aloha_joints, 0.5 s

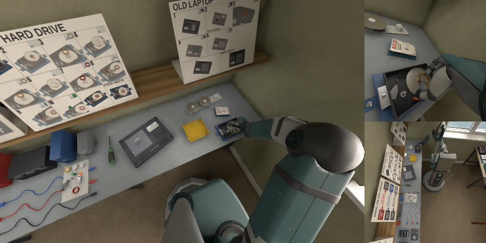R joints -47 45 111 -13 14, 429 431 57, -9 12 -99, 81 59 0, 17, tips 17 24 107, 18 67 108, 6 45 65. Torso joints 629. Base. Head 68 62. Camera -34 233 801, 18 43 -88, 93 -38 0
[-0.824, 0.778, 1.934, -0.228, 0.248, 0.17, 0.017, 0.024, 0.107, 0.018, 0.067, 0.108, 0.006, 0.045, 0.065, 0.629, 0.000, 0.000, 0.000, 1.185, 1.083]

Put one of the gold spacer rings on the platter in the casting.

[-0.824, 0.778, 1.934, -0.229, 0.247, 0.01, 0.017, 0.027, 0.105, 0.019, 0.062, 0.106, 0.006, 0.045, 0.065, 0.629, 0.014, 0.000, 0.000, 1.184, 1.082]
